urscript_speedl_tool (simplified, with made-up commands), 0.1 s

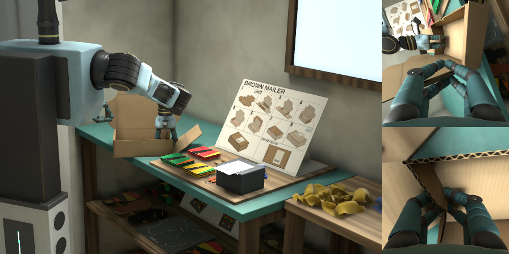R -89 693 2065, 2 100 1, -100 2 -3, 0, tips 18 -10 131, 19 3 129, -19 5 129, -19 -7 131. L -313 578 2089, 86 50 5, -50 86 1, 0, tips 19 5 131, 19 -8 131, -19 3 126, -19 13 133. Base. Camera 1561, 0 28 96, 100 -2 0

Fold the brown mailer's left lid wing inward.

right: speedl(in_tool([0.000, -0.004, 0.001, 0.00, 0.00, 0.00]), a=5)
right: rq_move(255)
right: set_thumb([0.000, 0.000, 0.000])
right: set_index([0.000, 0.000, 0.000])
right: set_middle([0.000, 0.000, 0.000])
right: set_ring([0.000, 0.000, 0.000])
left: speedl(in_tool([-0.073, -0.032, 0.064, 0.00, 0.00, 0.00]), a=5)
left: rq_move(255)
left: set_thumb([0.001, -0.023, -0.017])
left: set_index([0.000, 0.041, -0.025])
left: set_middle([0.000, 0.027, -0.017])
left: set_ring([0.000, -0.036, -0.025])
set_base([0.000, 0.000, 0.00])
